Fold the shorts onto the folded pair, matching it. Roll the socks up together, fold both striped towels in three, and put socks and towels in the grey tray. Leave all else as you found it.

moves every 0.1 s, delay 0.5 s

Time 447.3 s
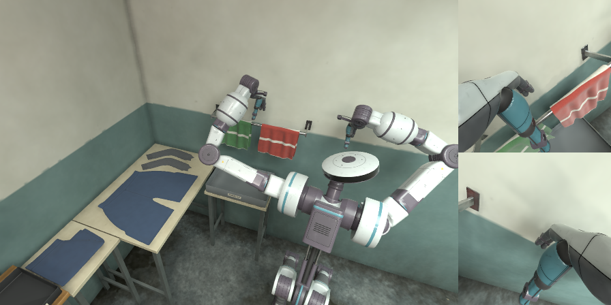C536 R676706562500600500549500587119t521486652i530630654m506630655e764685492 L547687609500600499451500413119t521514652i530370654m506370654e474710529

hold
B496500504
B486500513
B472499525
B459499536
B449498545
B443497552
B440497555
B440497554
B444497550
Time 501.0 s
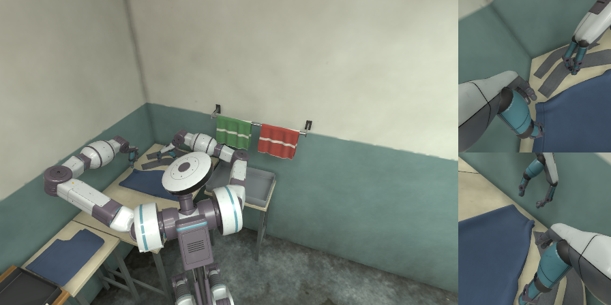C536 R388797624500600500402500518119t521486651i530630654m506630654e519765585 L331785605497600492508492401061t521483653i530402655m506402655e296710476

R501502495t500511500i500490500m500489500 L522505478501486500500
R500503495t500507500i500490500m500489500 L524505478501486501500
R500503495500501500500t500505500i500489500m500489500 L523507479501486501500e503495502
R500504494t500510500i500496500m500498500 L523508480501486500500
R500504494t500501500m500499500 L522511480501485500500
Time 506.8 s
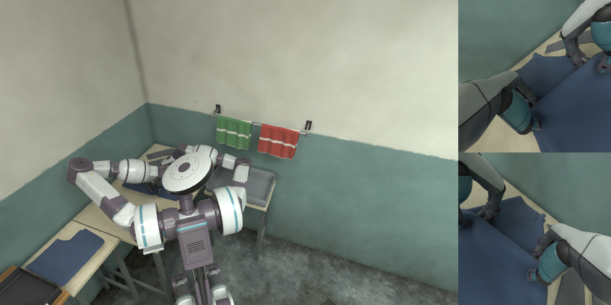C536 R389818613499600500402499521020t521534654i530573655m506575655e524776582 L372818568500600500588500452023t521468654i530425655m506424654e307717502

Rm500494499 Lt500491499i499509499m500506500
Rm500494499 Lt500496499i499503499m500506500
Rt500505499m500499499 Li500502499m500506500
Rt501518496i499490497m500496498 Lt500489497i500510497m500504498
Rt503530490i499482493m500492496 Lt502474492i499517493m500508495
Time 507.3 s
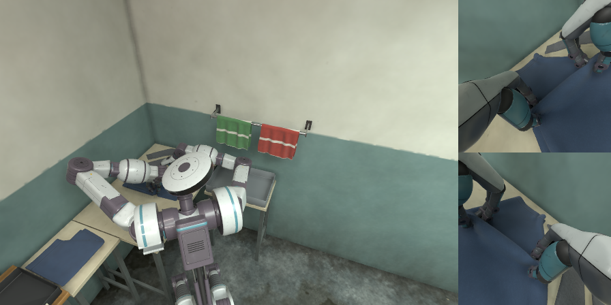C536 R389818613499600500402499521010t521538654i530567655m506570655e524776582 L372818569500600501588501452011t522462654i530431656m506430655e307717502

Rt504539484i498476489m500488494 Lt504461485i499524489m501511493
Ri498476489m501487494 L500504499t505458483i498527487m501512493
hold
Rt504537484
Ri497476489 Lm501512494
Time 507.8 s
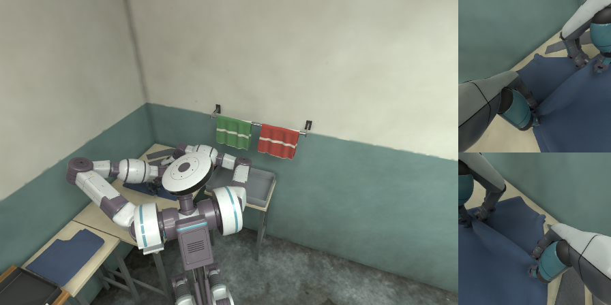C536 R389818613500600500402500521007t521540654i530567655m506568655e524776582 L372818569500600501588501452007t521462654i530436655m506434655e307717502

Rm500487494
hold
Rt505538484i498475488
hold
hold
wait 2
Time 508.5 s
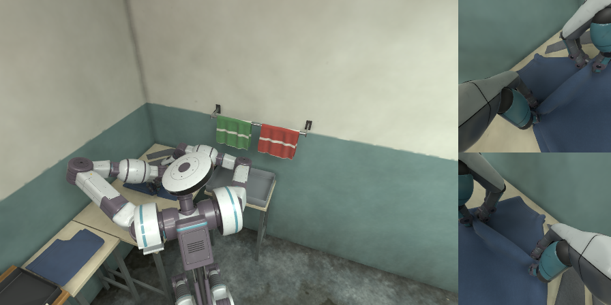C536 R389818613500600500402500522004t521542653i530566655m506566654e524776582 L372818569500600501588501452003t522458654i531435656m507434655e307717502

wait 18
R501500502e500495501 L499500500
R501496502 L499496500
R501489501 L500490499
R501483501 L500483499m500513493
R501476501 L500477499
R500473500 L500474499e499488491
R500472501 L500472499e498489490
R500472501 L500472499
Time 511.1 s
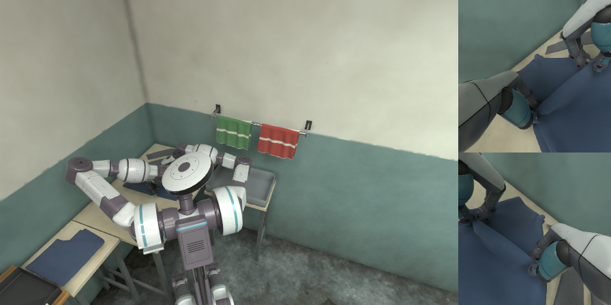C536 R389816613500600500402500522004t521542653i531565655m506566655e524774583 L372816569500600500588500452003t522458654i531435656m507434655e307715501

R501472501 L500473499
R501471501e497483503 L500473499
R500471501e497481503 L500472500
R500473501 L499474500
R501483501 L500484499
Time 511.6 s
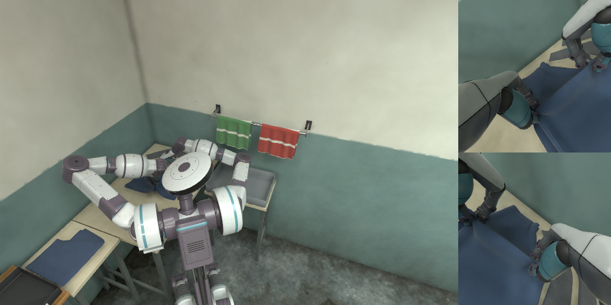C536 R389802613500600500402500522004t521542653i531565655m506566655e523768584 L372801569500600500588500452003t522458654i531435656m506434655e306708496

hold
hold
hold
R500499501
hold
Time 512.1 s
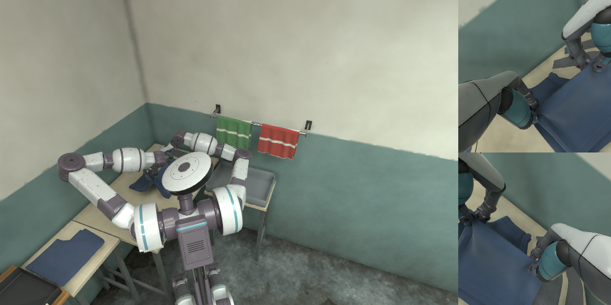C536 R389789613500600500402500522004t521542653i531566655m506566655e522760585 L372788568500600501588500452003t522458654i531435656m506434655e307702491

hold
hold
R501496501 L499497500
R501491501 L499492500
R501485501501501500500 L499487500500501501500
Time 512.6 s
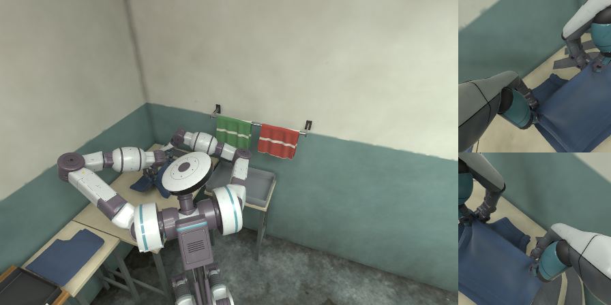C536 R389789613500600500402500522004t521542653i531566655m506566655e522760585 L372788568500600500588500452003t522458654i531435656m506434655e307702491

R501482501 L499483500e499494494
R502477501500502501500 L499478500500502501500e498494492
R502474501500503502500 L498475500500503501500e499492490
R503472500501503502500 L497473501501504501500e499491488
R504472500501504501500 L496473501501504502500e499491488
R504472500501505501500 L496473502501505502500e499491488
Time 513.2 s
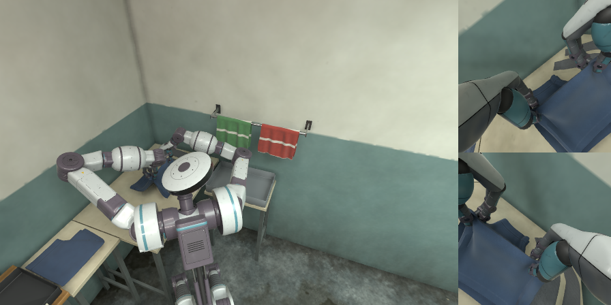C536 R389784613500600500403500523004t521542653i531566655m506566655e522758585 L372784569499600500587501452003t522458654i531435656m506434655e307700490

R505472500501505502500 L495474503500505502500e498492488
R505473500501506502500 L494474504501506502500e498494487
R506473500502508502500 L494474504501507502500e497495486
R506474500502509502500m501487493 L494474505502509503500e496496486
R506474499502509503500 L493475506502509503500e495497486
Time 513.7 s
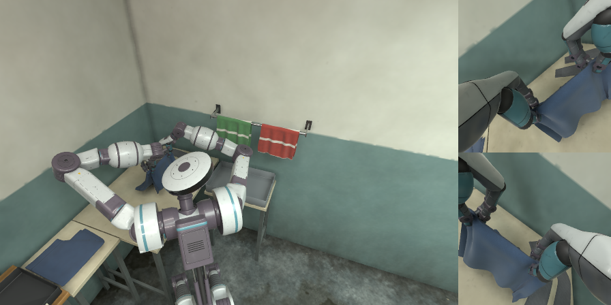C536 R390771613497600501404497528004t521542653i531566655m506566655e523751585 L371770569497600502584503446003t522458654i531435656m506434655e306695484

R506477499502509503500t505538484 L492478507502510503500e495499486
R506480500502510502500 L491481509502510503500e494501487
R506482500502510502500 L490483510502510503500e493504488
R505485500502510502500 L490485510503511503500
R505487500503510502500 L491487510503511503500
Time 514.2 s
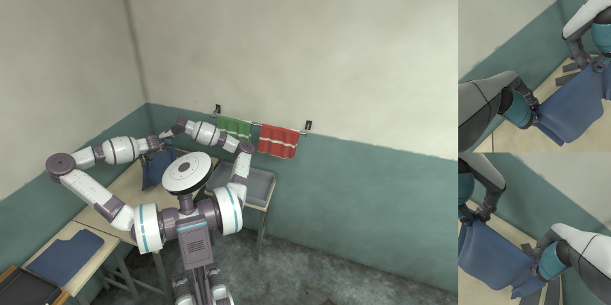C536 R393756613493600504409492541004t521542653i531565655m506566655e526744585 L367756572493600505576508435003t523458654i531435656m506434655e304692477

R504488500503511502500 L491487511503510502500
R505490499503511502500 L491489512503510502500
R504491499502510502500 L491491513503511502500
R503491499502510502500 L491492513503511502500
R503492499503510501500 L491492513503511502500
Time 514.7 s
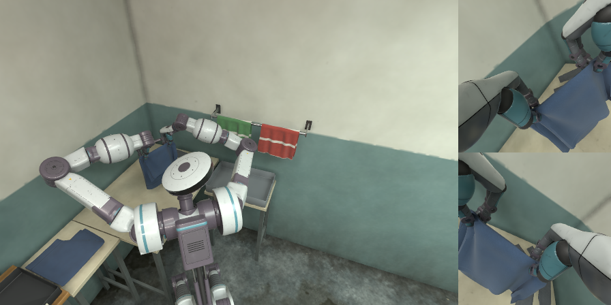C536 R395747613489599509419486557004t520542653i531565655m505566655e529739584 L363747577489599510562514423003t523458654i531435656m506434655e301694470

R503493499503510501500 L491493513503510502500
R502494499503510501500e498489499 L492494512503510501500
R502495499503509501500 L493495511503509501500
R501496498502508501500 L493496510503508501500
R501498499502506500500 L495497508502506501500
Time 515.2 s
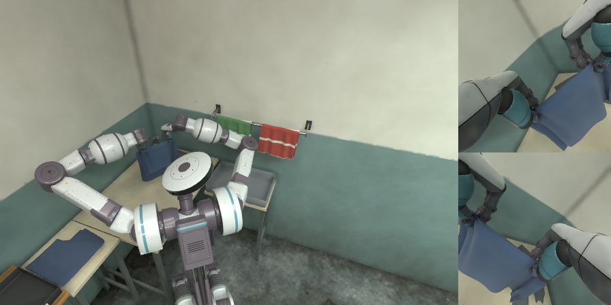C536 R397742612488598516433480571003t519542653i531565655m505567655e529735583 L358742585488598516545520413003t523458654i531435656m506435655e298697466

R501498500501504500500 L496498506501504501500e496507499
L498499503501503500500
hold
hold
hold
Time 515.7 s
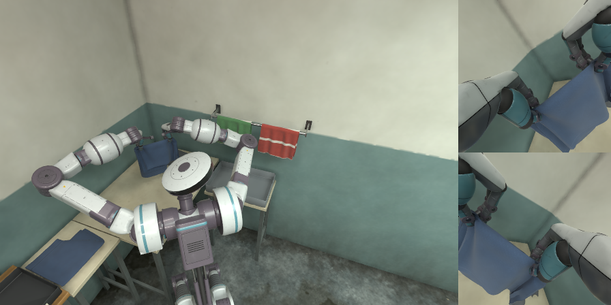C536 R398739612489597522446475580003t518542653i531565655m505567655e528731583 L355739591489597522530525408003t524458654i531435656m506435655e296701464

hold
R501499500
hold
hold
hold
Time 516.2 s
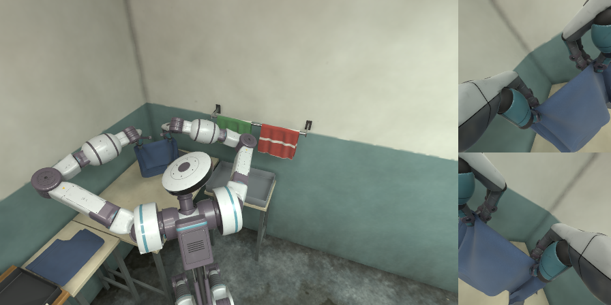C536 R398739612489597523448475582003t518542653i531565655m505567655e527731583 L355739592490597524527525407003t524458654i531435656m506435655e295702464

B499501502
B496502510
B492504520
B487506531
B483508541
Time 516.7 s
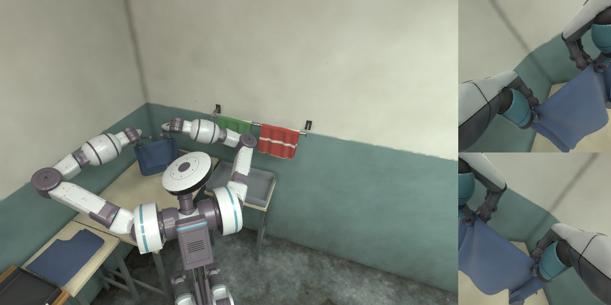C536 R398739612489597523448475582003t518542653i531565655m505567655e527731583 L355739592490597524527526407003t524458654i531435656m506435655e295702464

B479510550
B475512558
B472513565
R501498498501500500500 B470513571
R501498498 B469513575
